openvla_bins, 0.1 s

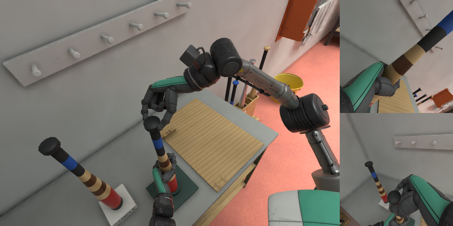R -42 19 456, -34 90 25, -76 -43 50, 22, tips 15 22 124, 15 74 125, 6 43 71, -10 41 62, -21 40 56. L 19 171 676, 63 -56 54, 78 42 -47, 0, tips 18 -52 118, 22 -61 122, 5 -41 108, -12 -88 122, -39 -108 100. Base. Camera 839, -11 -66 -75

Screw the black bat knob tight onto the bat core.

128 129 128 133 153 156 19 128 128 128 128 128 128 128 128 127 128 128 127 128 128 127 128 128 128 128 128 128 0 128 128 128 128 128 128 128 128 128 128 128 128 128 128 128 128 128 128
